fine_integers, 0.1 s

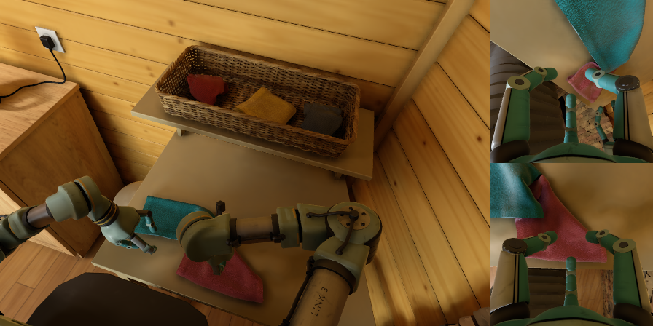R 396 -89 120, 30 -11 -95, -35 -94 0, 50, tips 0 -33 146, 29 17 147, -29 16 147. L 359 123 103, 11 -40 -91, 99 0 12, 50, tips 0 33 146, 28 -17 147, -28 -17 147. Base. Camera 118 -174 874, 60 13 -79, 29 -95 7
39648,-8859,12019,29932,-5415,5009,5022,0,-3309,14628,2880,1670,14679,-2861,1633,14693,35901,12292,10344,19684,19278,-2883,4990,0,3297,14646,2850,-1664,14691,-2833,-1667,14687,0,0,0

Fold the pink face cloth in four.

39472,-10355,12383,29235,-8279,4525,5013,0,-3319,14626,2810,1635,14670,-2811,1664,14685,35715,10952,10752,19700,19428,-3225,5014,0,3256,14641,2862,-1666,14685,-2889,-1700,14681,20,-2,-2
